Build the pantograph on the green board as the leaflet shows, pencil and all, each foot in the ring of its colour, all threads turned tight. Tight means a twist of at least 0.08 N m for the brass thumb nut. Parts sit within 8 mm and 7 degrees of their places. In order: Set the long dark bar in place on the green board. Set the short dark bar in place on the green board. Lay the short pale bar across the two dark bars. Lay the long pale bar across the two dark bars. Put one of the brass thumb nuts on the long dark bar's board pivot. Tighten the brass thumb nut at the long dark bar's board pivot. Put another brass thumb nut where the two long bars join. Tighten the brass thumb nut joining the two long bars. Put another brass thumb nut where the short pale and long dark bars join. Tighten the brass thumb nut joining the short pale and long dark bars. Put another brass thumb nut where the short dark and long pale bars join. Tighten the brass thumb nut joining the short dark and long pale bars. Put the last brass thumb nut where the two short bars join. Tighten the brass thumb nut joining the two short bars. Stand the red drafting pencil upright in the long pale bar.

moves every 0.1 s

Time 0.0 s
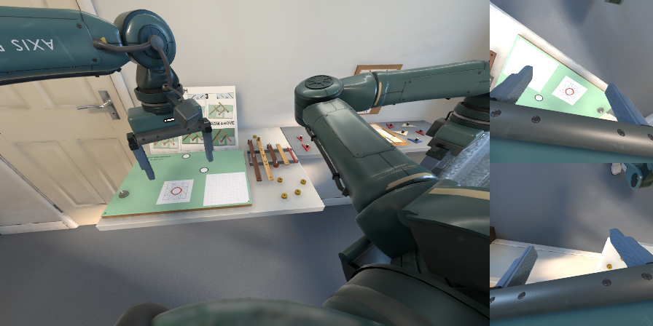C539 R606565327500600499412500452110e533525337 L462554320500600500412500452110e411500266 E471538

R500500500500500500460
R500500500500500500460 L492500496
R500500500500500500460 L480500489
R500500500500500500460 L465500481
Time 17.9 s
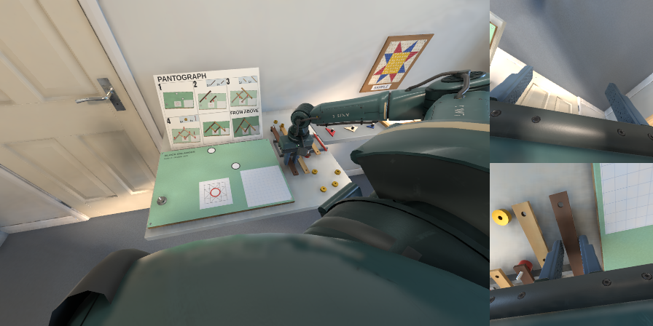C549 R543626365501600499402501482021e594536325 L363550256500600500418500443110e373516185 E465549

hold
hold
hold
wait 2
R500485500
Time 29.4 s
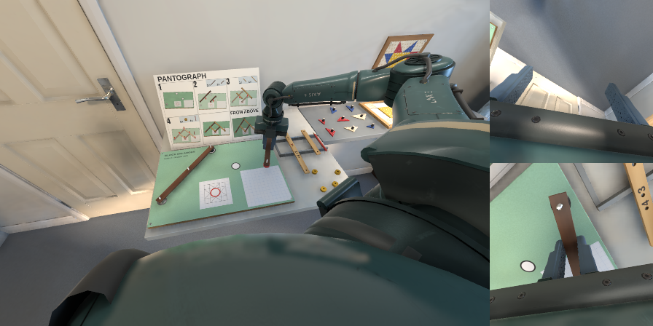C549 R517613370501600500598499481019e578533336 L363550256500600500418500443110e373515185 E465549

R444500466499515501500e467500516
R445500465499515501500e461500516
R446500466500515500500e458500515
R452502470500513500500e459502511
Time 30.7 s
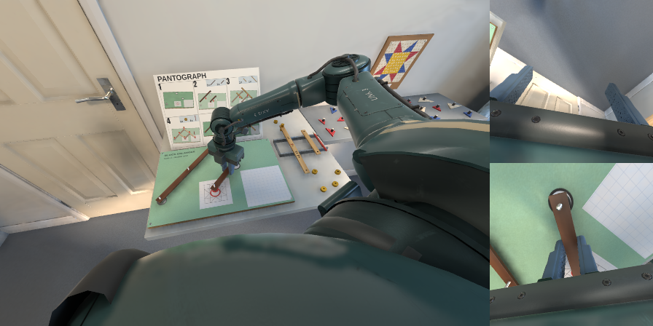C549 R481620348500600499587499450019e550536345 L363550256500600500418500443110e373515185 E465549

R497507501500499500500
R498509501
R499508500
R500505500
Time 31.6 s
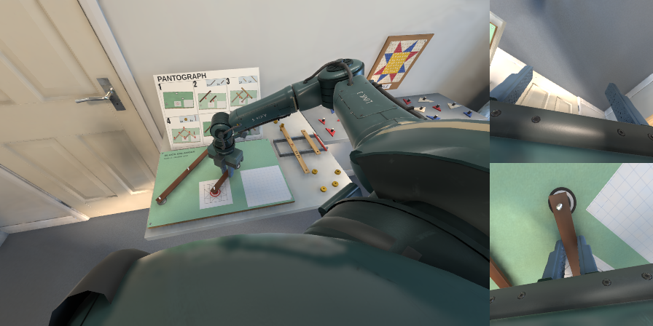C549 R481624349500600500587499451019e549538346 L363550256500600500418500443110e373515185 E465549

hold
hold
R500500500500500500517
hold
hold
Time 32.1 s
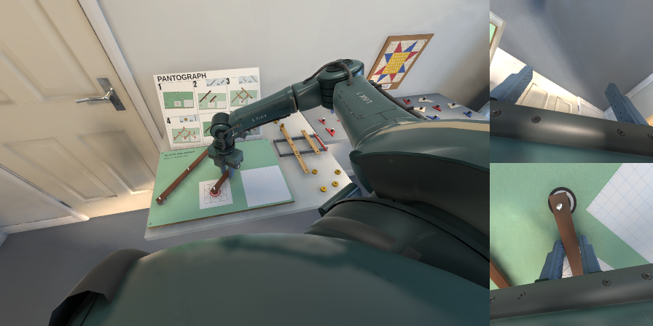C549 R481624349500600499587499451029e549538346 L363550256500600500418500443110e373515185 E465549

hold
hold
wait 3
R500487500
R503473501
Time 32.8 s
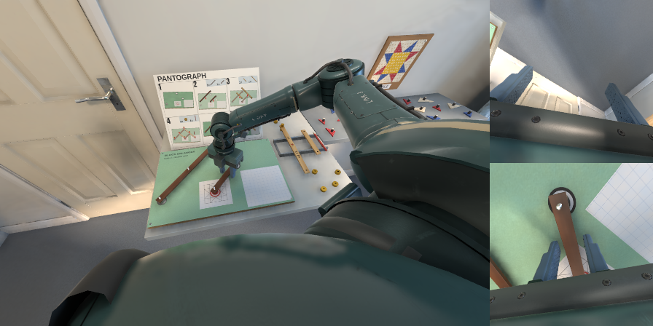C549 R481622349500600499587499451036e549537345 L363550256500600500418500443110e373515185 E465549

R514470508500497500500
R528475516500493499500
R542486524500491499500
R551495528500489500500e542496487
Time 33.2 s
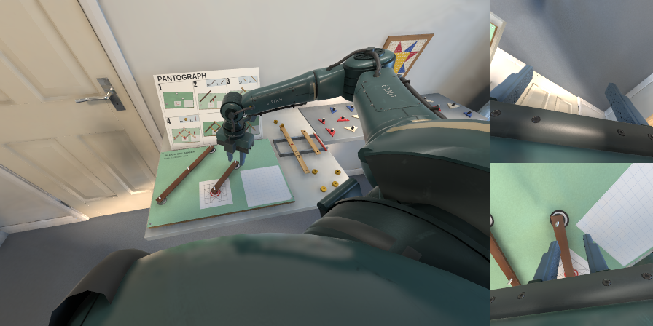C549 R492611355501600500591499459036e561533343 L363550256500600500418500443110e373515185 E465549

R554500530500488500500e541498485
R553500531500488500500e536498484
R554500530500488500500
R554500531500488500500
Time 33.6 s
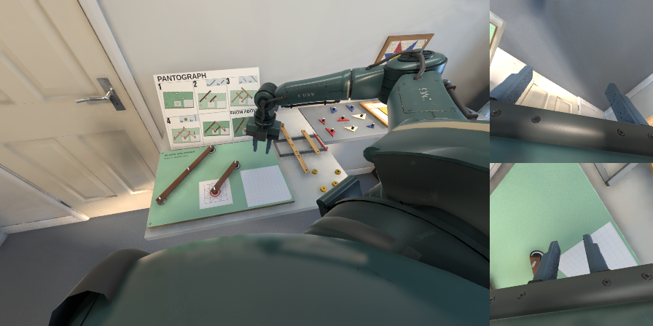C549 R515611368500600500597500476036e578532336 L363550256500600500418500443110e373515185 E465549

R555500530500487499500
R554500530500487499500
R553500530500488500500
R553500531500488500500
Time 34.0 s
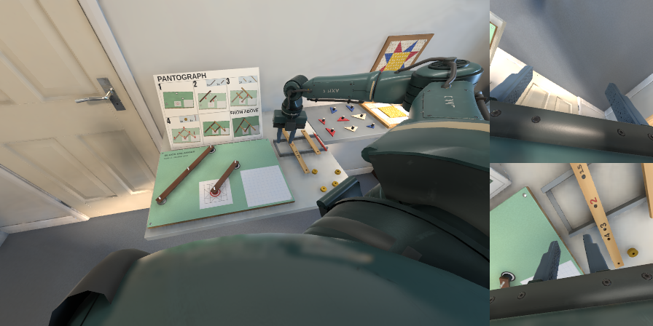C549 R539611382500600499600500494036e588533330 L363550256500600500418500443110e373515185 E465549

R553500531500488500500
R553500530500488500500
R550500528501488500500
R543502524501489499500
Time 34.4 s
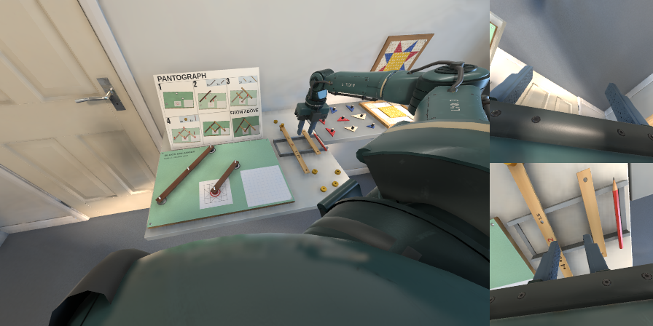C549 R562611394499600499599501511036e590534329 L363550256500600500418500443110e373515185 E465549

R527510516500493499500e492500506
R512517507
R503512503
hold
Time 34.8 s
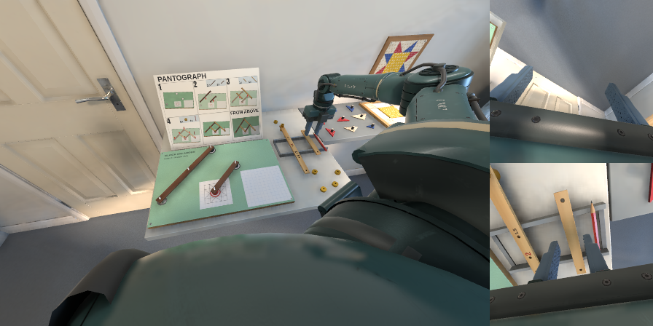C549 R570616399500600499598500518036e586536331 L363550256500600500418500443110e373516185 E465549

R500500500
hold
R500502500
R500511500
